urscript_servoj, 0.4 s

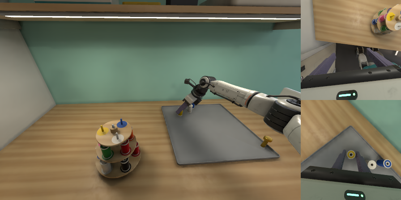R joints 82 52 -82 55 -83 63 -25, 666 -424 39, 43 20 -88, 42 -91 0, 41. L joints 145 53 -112 104 -53 105 -131, 370 269 297, 0 0 -100, 0 -100 0, 128. Torso joints 278. Base. Head -20 30. Camera 155 -31 472, 81 -29 -50, -34 -94 0
servoj([1.4347, 0.9035, -1.4356, 0.9618, -1.4547, 1.0954, -0.4344]) # right
rq_move(172) # right
servoj([2.5390, 0.9190, -1.9607, 1.8078, -0.9287, 1.8355, -2.2791]) # left
rq_move(0) # left
set_torso([0.278])
set_base([0.000, 0.000, 0.0000])
set_head([-0.3460, 0.5231])

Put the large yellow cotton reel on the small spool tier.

servoj([1.4411, 0.9048, -1.4350, 0.9637, -1.4558, 1.1024, -0.4318]) # right
rq_move(208) # right
set_base([0.000, 0.000, 0.0003])
set_head([-0.3441, 0.5245])
